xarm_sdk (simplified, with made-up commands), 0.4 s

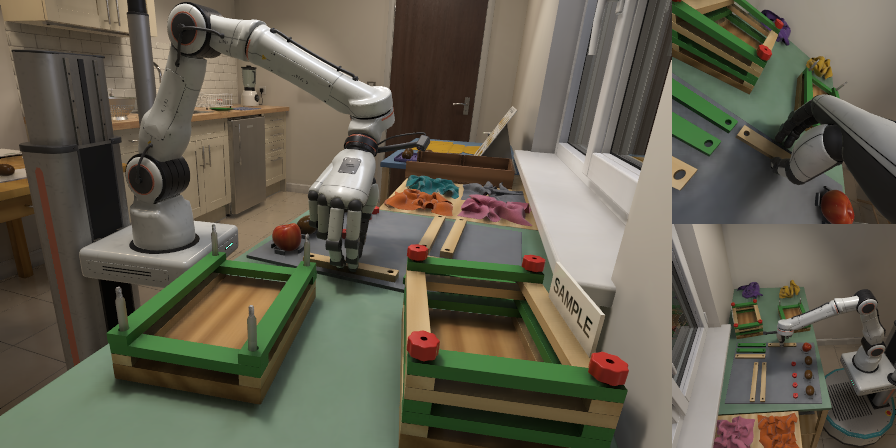R 584 -195 41, 0 0 -100, -18 -98 0, 29, tips 21 41 176, 33 92 178, 9 92 178, -14 57 94, -30 55 85. Base. Camera 689 -908 347, -18 93 -32, 98 20 4
arm.set_servo_cartesian([584.5, -195.2, 40.9, -179.9, 0.1, -10.5])
arm.set_gripper_position(183)
arm.move_thumb(21.3, 41.3, 176.4)
arm.move_index(33.4, 91.7, 177.8)
arm.move_middle(8.9, 92.2, 177.7)
arm.move_ring(-14.1, 56.6, 94.1)
arm.move_little(-30.3, 55.2, 84.8)
base.move(0.0, 0.0, 0.0)

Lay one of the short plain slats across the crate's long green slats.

arm.set_servo_cartesian([584.3, -195.0, 28.0, -179.9, 0.1, -10.5])
arm.set_gripper_position(181)
arm.move_thumb(20.8, 41.9, 175.8)
arm.move_index(33.4, 91.8, 177.8)
arm.move_middle(8.8, 92.2, 177.4)
arm.move_ring(-14.2, 56.7, 94.0)
arm.move_little(-30.5, 55.4, 84.7)
base.move(0.0, -0.2, 0.0)
